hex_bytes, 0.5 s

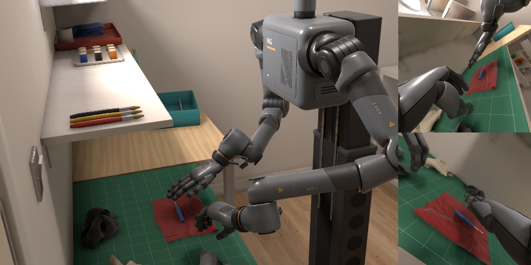R -36 753 1263, -13 99 -4, -94 -14 -30, 28, tips 58 103 74, 33 142 96, 6 153 102, -22 144 97. L 0 727 1056, -34 88 33, 65 47 -60, 30, tips 17 -24 124, 26 -70 125, 6 -70 124, -15 -70 121. Base. Camera 1581, -2 38 93, 100 6 0

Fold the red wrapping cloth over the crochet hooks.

7DD98D75E9747FC7F9B56800800800800800800800800800800800800800800800800800800B09800800800800800800800800800800800800800800800
